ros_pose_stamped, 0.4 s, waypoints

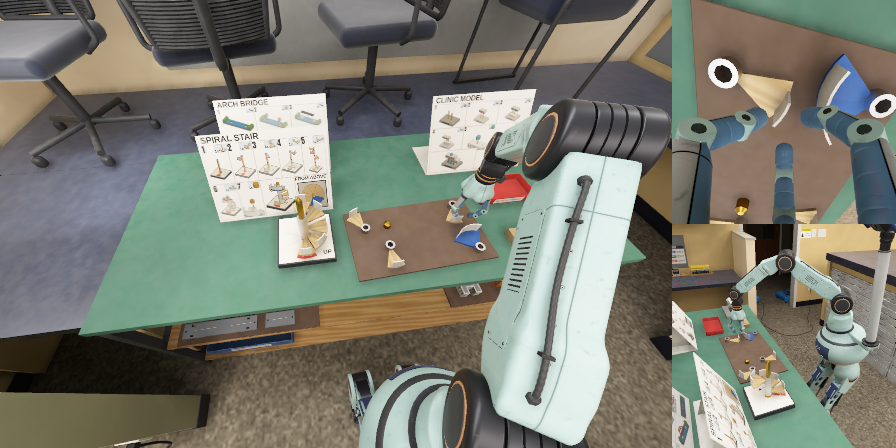R 501 -296 82, 0 0 -100, -97 24 0, 35, tips 0 -26 146, 22 13 147, -22 13 146. Base. Camera 44 201 726, 58 -8 -81, -13 -99 0
pose: {position: {x: 0.5009, y: -0.2957, z: 0.0824}, orientation: {x: -0.616, y: 0.788, z: 0.000, w: 0.001}}
gripper: {position: 0.0348}
thumb: {thumb_x: 0.0000, thumb_y: -0.0256, thumb_z: 0.1462}
index: {index_x: 0.0220, index_y: 0.0129, index_z: 0.1467}
middle: {middle_x: -0.0216, middle_y: 0.0128, middle_z: 0.1463}
base: {forward: 0.0000, left: 0.0000, turn_left: 0.000}

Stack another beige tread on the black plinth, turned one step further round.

pose: {position: {x: 0.5009, y: -0.2935, z: 0.0403}, orientation: {x: -0.604, y: 0.797, z: 0.001, w: 0.001}}
gripper: {position: 0.0189}
thumb: {thumb_x: 0.0000, thumb_y: -0.0183, thumb_z: 0.1462}
index: {index_x: 0.0134, index_y: 0.0078, index_z: 0.1463}
middle: {middle_x: -0.0152, middle_y: 0.0085, middle_z: 0.1464}
